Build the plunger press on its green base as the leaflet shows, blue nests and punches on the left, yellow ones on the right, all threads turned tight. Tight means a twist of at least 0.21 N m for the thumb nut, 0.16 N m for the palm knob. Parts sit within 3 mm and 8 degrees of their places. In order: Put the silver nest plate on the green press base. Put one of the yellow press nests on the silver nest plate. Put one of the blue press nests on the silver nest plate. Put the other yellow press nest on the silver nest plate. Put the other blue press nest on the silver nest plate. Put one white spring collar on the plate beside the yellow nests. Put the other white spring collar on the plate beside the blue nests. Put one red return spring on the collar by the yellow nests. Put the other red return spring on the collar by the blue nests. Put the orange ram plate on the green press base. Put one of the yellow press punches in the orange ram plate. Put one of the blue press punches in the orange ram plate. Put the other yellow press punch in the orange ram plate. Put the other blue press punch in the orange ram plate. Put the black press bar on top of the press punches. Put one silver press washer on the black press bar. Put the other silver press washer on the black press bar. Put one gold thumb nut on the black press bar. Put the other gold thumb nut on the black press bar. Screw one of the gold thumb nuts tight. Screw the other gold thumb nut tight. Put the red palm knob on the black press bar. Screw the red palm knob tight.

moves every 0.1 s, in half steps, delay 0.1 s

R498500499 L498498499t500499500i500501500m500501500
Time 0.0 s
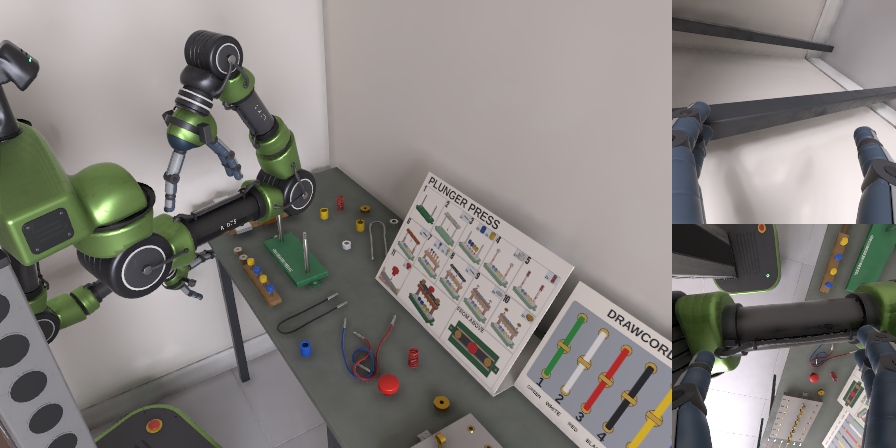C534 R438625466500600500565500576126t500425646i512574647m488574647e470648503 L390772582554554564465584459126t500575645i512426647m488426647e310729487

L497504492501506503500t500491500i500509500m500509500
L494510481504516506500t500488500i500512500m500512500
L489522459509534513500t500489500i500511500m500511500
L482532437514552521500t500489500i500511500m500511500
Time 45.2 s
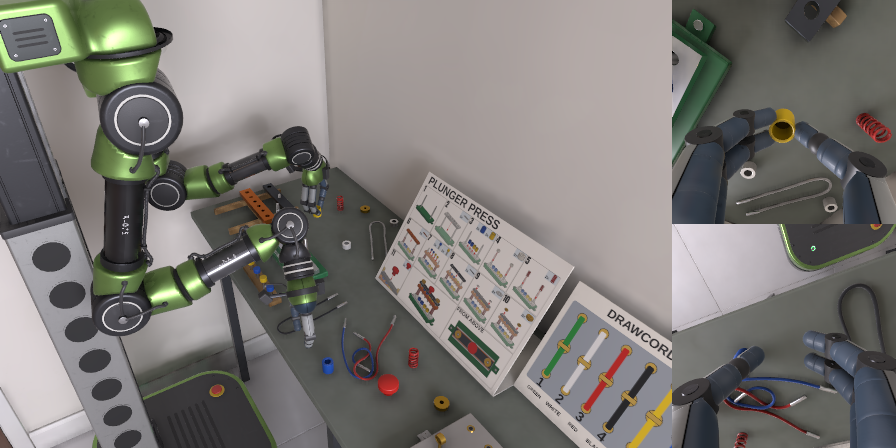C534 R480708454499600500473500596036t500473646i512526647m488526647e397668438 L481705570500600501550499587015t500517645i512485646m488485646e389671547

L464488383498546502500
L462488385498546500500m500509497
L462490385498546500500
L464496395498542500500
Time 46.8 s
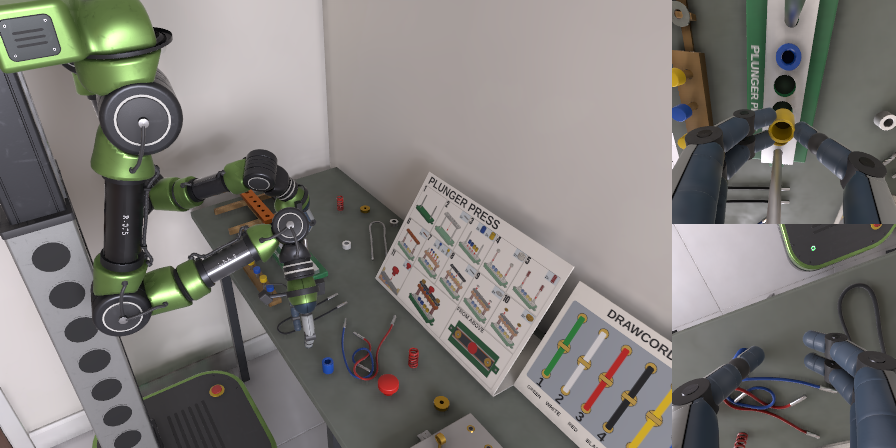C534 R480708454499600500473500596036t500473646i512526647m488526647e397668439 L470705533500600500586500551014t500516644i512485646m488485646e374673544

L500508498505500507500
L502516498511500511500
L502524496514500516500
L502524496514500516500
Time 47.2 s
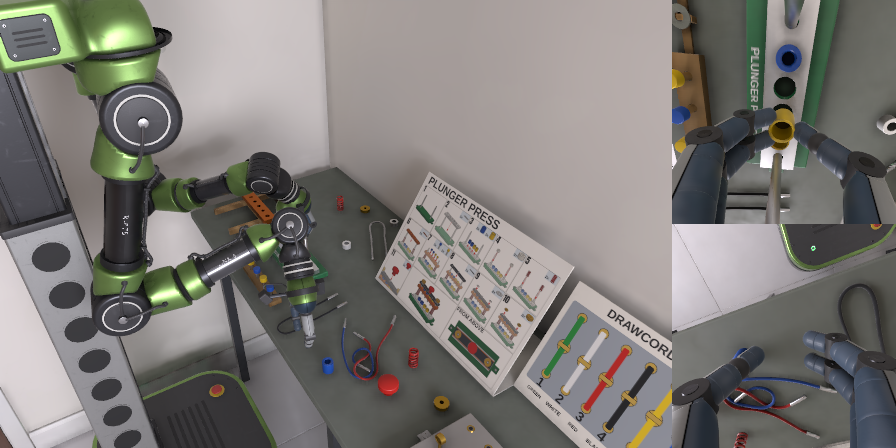C534 R480708454499600500473500596036t500473646i512526647m488526647e397668439 L470707533496600503586502551014t500516644i512485646m488485646e376673543

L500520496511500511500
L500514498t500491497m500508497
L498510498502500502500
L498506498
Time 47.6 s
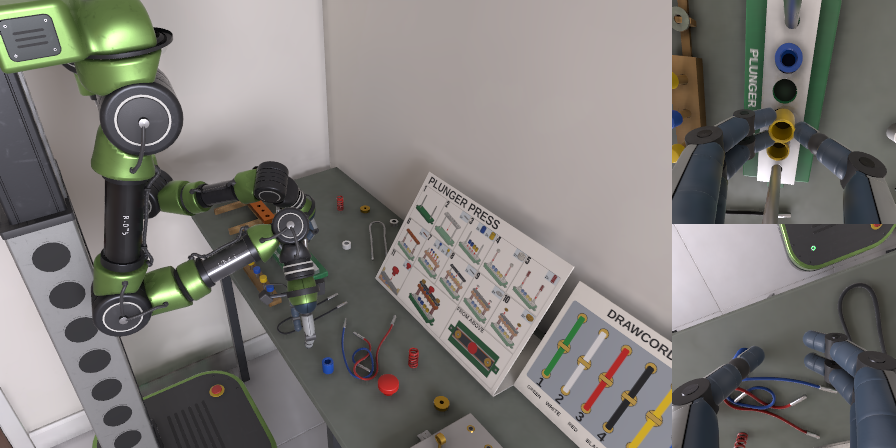C534 R480708454499600500473500596036t500473646i512526647m488526647e397668439 L470710532490599509586504551014t500516644i512485646m488485646e380672542

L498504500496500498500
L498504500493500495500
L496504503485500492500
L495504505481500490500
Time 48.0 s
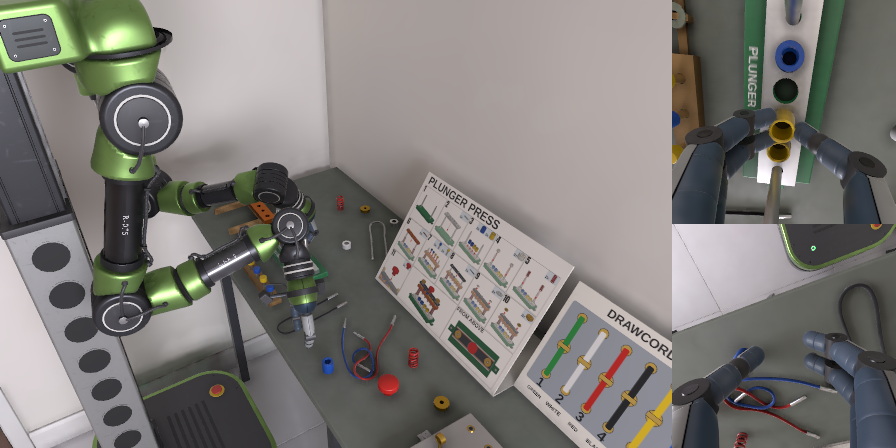C534 R480708454499600500473500596036t500473646i512526647m488526647e397668439 L470711532491599507586505551014t500516644i512485646m488485646e379672542

L493510507485500490500
L496514503
L498510502496500498500
hold
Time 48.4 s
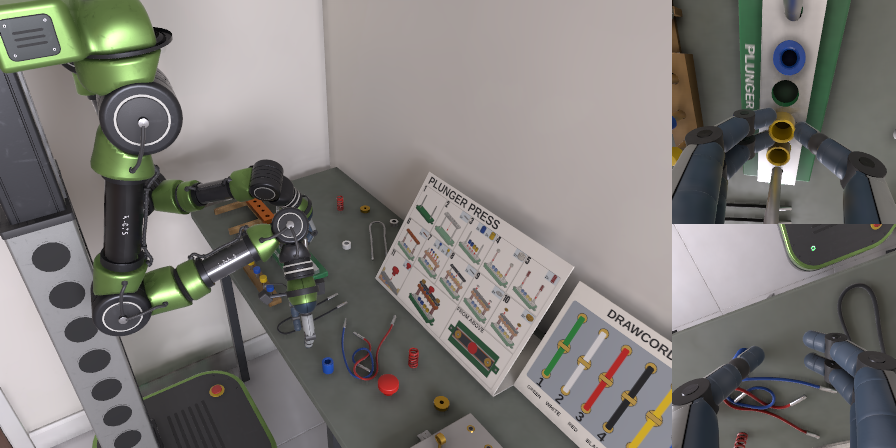C534 R480708454499600500473500596036t500473646i512526647m488526647e397668439 L470713533496600499586504550014t500516644i512485646m488485646e375673544

hold
L498502500
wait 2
R507488489 Lt500496499i500505499m500504499
R519476478 Lt500499500i500501500m500501500
R537468458498502498500 Lt500502500i500499500m500499500
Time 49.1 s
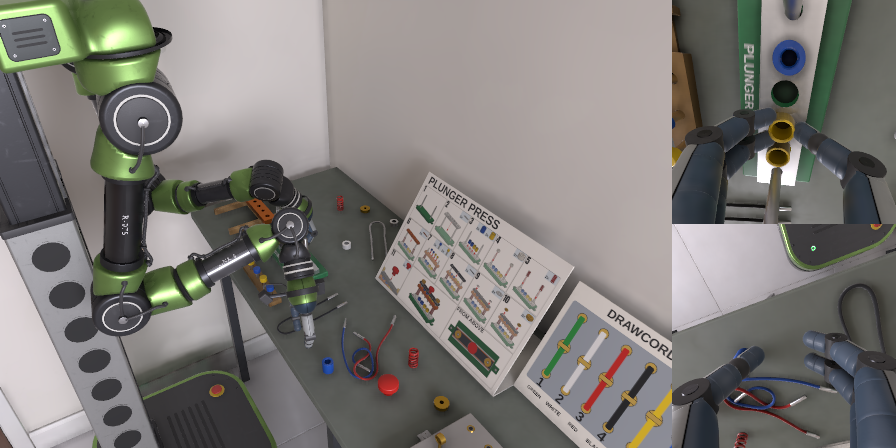C534 R480708454499600500473500596036t500473646i512526647m488526647e397668439 L470713533496600498586505550014t500516644i512484646m488485646e375673544

R551470446 L498500500t500503500i500498500m500498500
R555476444 L498480500t500505500i500497499m500497499
R546482449498502500500 L496456500t500509501i500491500m500491500
R528488467 L482428502500498500500t500508501i500492500
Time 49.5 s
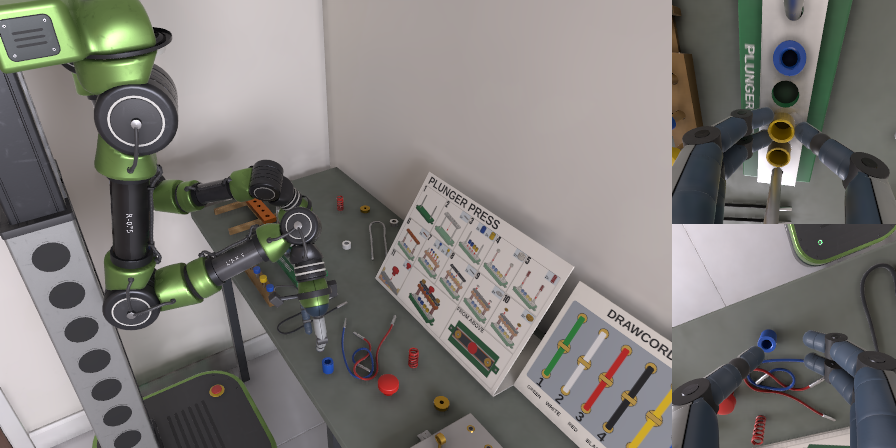C534 R487703446500600500474500596036t500473646i512526647m488526647e402670445 L470712533496600498586505550020t500519644i512482647m488482646e375673544

R512494483 L459416505500494500500
L424426509502488498500
R498498500500500498500 L394446513502484498500
L377468517502482498500
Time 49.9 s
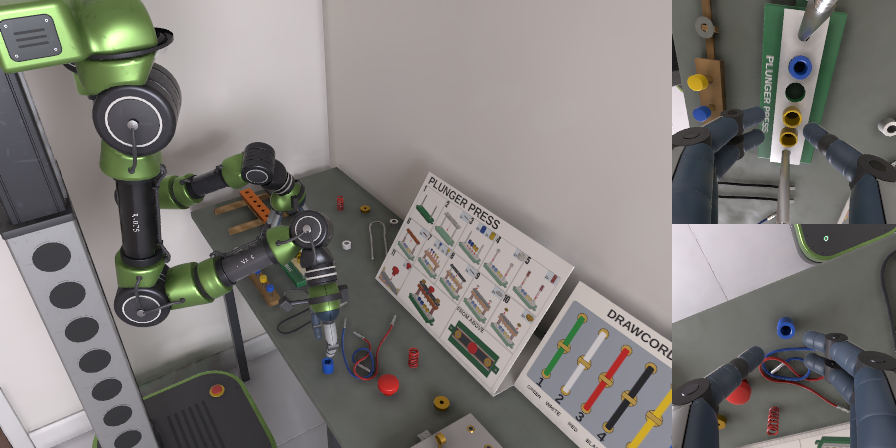C534 R491702442500600499474500597036t500473646i512526647m488526647e405671447 L465700533496600498585504553035t500527645i512474647m488475647e373673544

L371480521500482500500
L375486533502480500500
L383486552502478500500
L408486577502476498500
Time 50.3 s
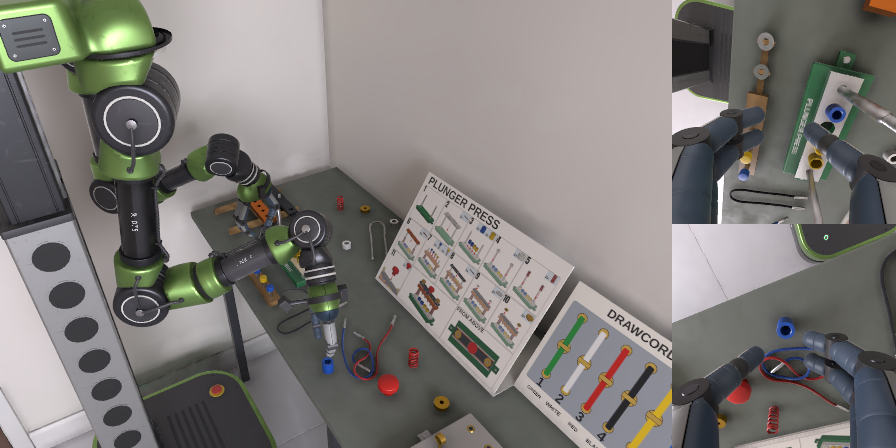C534 R491702442500600500474500597036t500473646i512526647m488526647e405671447 L444696537498600499579503562035t500527645i512474647m488474647e355672549

L433486601502476498500
L463488618502478498500
L483488625502480500500
L497488627502480500500
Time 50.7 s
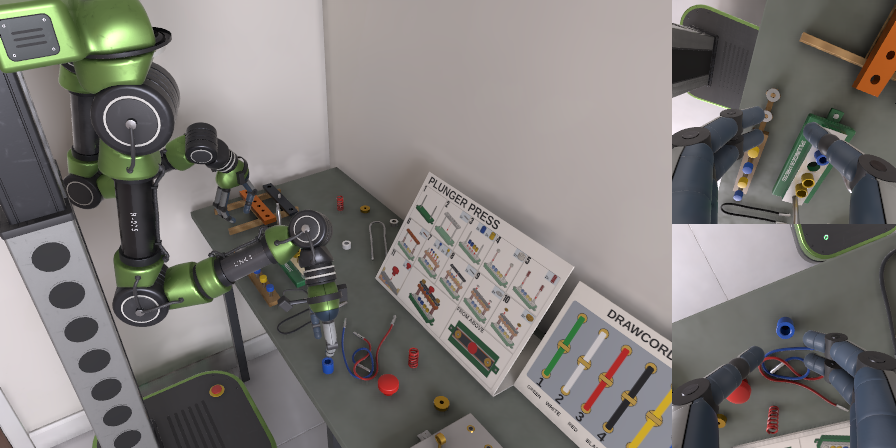C534 R491702442500600500474500597036t500473646i512526647m488526647e405671447 L431693552499600499570501572035t500527645i512474647m488474647e340668548

L503488621502482498500
L504492603504486498500
L505494579504490498500
L502496549
